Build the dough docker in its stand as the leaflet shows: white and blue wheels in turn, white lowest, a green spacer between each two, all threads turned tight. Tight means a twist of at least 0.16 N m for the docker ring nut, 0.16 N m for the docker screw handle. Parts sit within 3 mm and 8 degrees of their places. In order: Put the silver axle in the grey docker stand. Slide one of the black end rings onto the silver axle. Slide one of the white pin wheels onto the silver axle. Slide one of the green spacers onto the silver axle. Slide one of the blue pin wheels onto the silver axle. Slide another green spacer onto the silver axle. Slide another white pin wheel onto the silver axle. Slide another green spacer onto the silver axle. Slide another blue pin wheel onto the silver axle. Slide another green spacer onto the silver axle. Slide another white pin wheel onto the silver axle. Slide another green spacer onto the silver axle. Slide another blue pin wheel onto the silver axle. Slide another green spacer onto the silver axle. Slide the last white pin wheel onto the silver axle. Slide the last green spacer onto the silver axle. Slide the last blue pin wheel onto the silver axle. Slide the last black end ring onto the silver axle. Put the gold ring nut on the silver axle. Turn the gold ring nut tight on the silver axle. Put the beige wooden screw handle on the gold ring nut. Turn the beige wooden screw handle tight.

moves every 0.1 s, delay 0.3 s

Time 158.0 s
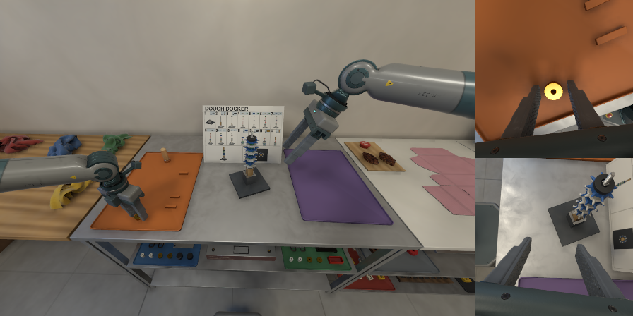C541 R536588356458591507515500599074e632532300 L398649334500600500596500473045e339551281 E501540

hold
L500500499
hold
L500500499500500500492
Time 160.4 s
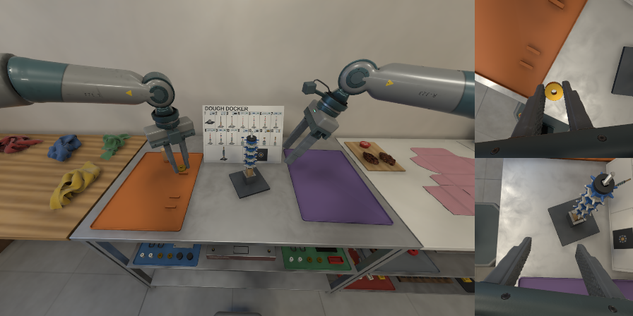C541 R536588356458591507515500599074e632531299 L451598354500600500575501566029e380516315 E501540

L567467525501468499500
L567470525501469500500
L568474526501469500500
L568478526501470500500
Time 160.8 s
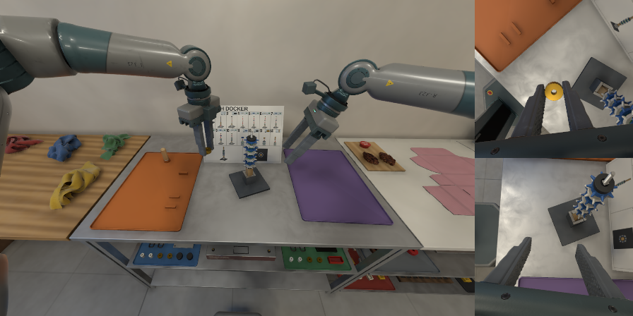C541 R536588355458591507515500599074e632532299 L474586363500600500545500589029e403507322 E501540

L564484524501474499500
L557490521501480499500
L542496516501487499500
L527499510501492499500
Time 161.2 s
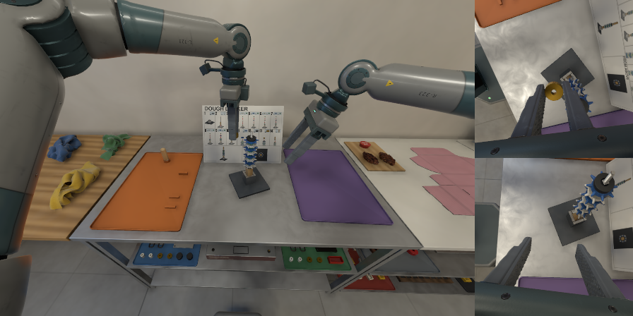C541 R536588355458591507515500599074e631532299 L497577372499600499509501600029e430504326 E501540

L513500505
hold
hold
L499499499
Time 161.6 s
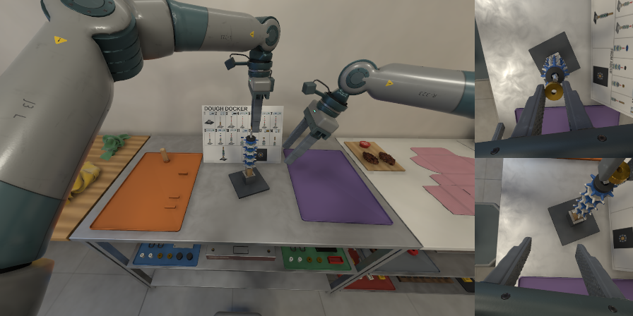C541 R535588355458591507515500599074e631531299 L512576378500600500493500600029e443506327 E501540

hold
hold
L497499499
L495499499
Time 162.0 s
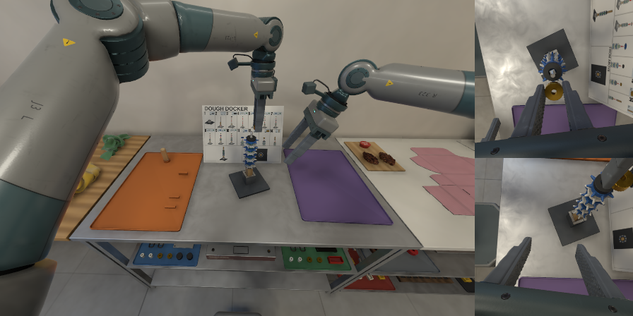C541 R535588355458591507515500599074e631531299 L513576378501600500493500600029e444507327 E501540

L492500499
L490500498
L488501498500500501500
L488501498
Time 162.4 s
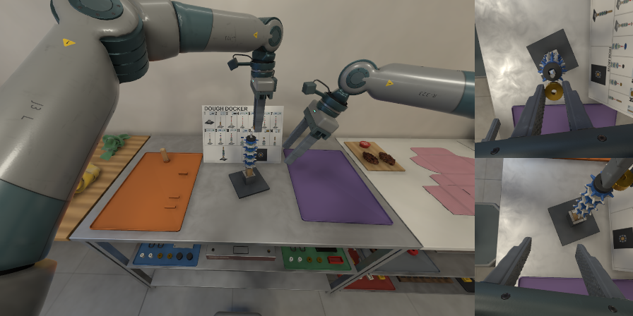C541 R535588355458591507515500599074e631532299 L512576379501600500493500600029e443507327 E501540

L490501499
L493500499
hold
hold
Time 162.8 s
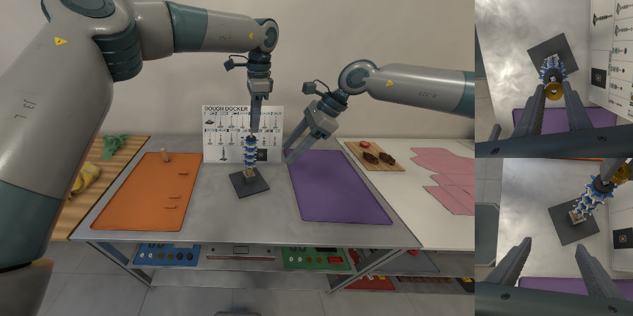C541 R535588355458591507515500599074e631532299 L509577378500600500493500600029e440506327 E501540

hold
hold
hold
L497499498
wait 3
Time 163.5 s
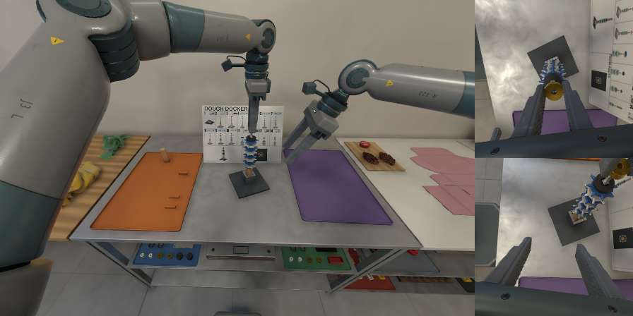C541 R536588355458591507515500599074e631532299 L507577378500600500493500600029e439506327 E501540

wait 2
L499501499
L499503499
L499505499
L499506498
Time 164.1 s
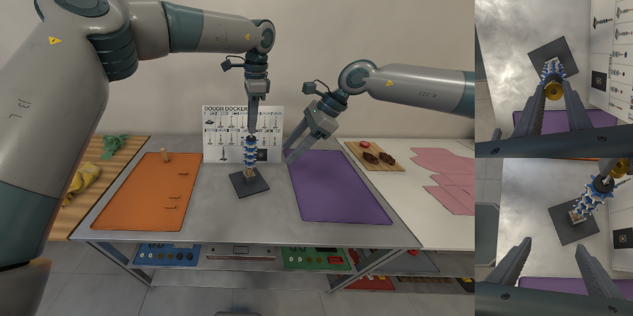C541 R536588355458591507515500599074e631532299 L507577378500600500493500600029e439506327 E501540

L499506498
L498506498500500499500
L498506499
L499506499
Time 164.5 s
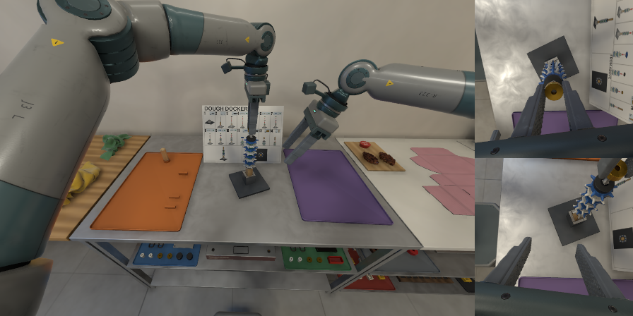C541 R536588355458591507515500599074e631532299 L507579378499600500493500600029e439507327 E501540

L499507499
L499506498
L499505498
L499503499
